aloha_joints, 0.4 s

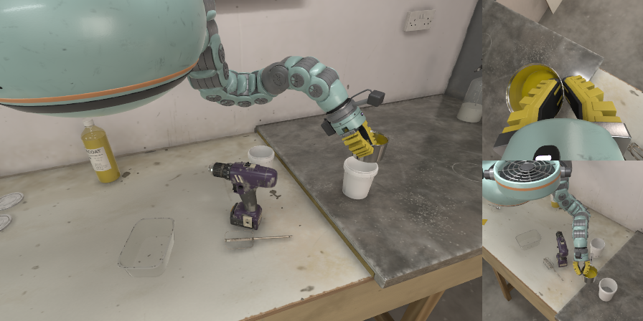R joints 71 2 -23 33 134 28 -7, 347 -385 253, 3 -64 -77, -99 7 -10, 1. Torso joints 881. Camera -262 -395 575, 73 43 -54, 48 -88 -5
[1.247, 0.032, -0.407, 0.570, 2.335, 0.482, -0.117, 0.01, 0.881]

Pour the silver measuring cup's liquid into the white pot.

[1.283, 0.045, -0.397, 0.569, 2.419, 0.504, -0.230, 0.00, 0.881]
